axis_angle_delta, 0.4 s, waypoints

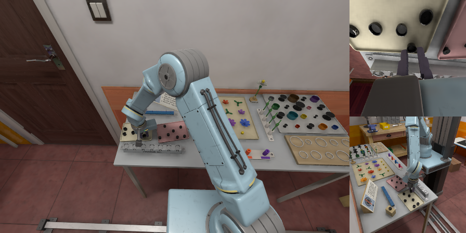R 430 357 33, 0 0 -100, 35 -94 0, 18. Base. Camera 16 186 697, 63 1 -77, 2 -100 0

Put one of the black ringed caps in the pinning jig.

position: -2.1 -4.9 3.9; rotation: 0.00 -0.01 -1.00 6.2; gripper: 1.7
